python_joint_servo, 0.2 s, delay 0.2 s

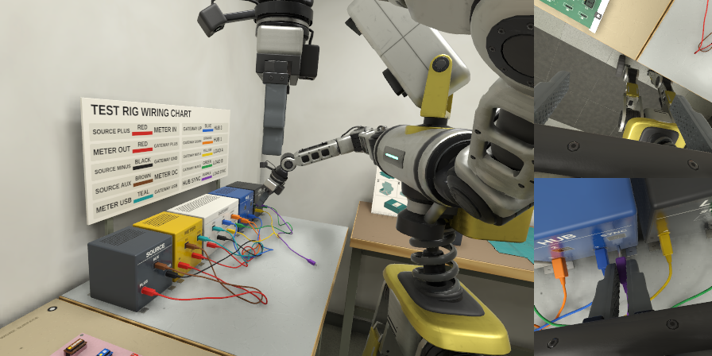R joints 70 94 -92 92 80 -40 21, 413 -580 100, 48 -14 -87, -28 -96 0, 10. L joints 138 55 -100 107 -55 109 -124, 344 242 423, 0 0 -100, 0 -100 0, 110. Torso joints 485. Base. Camera 329 635 453, 5 -98 -20, -100 -7 6
right.servo_j([1.225, 1.645, -1.609, 1.609, 1.392, -0.690, 0.360])
right.gripper.move(0.010)
left.servo_j([2.402, 0.956, -1.747, 1.864, -0.955, 1.909, -2.169])
left.gripper.move(0.110)
torso.move(0.485)
base.move(0.000, 0.000, 0.000)

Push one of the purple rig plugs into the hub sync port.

right.servo_j([1.224, 1.646, -1.609, 1.610, 1.391, -0.689, 0.361])
right.gripper.move(0.000)
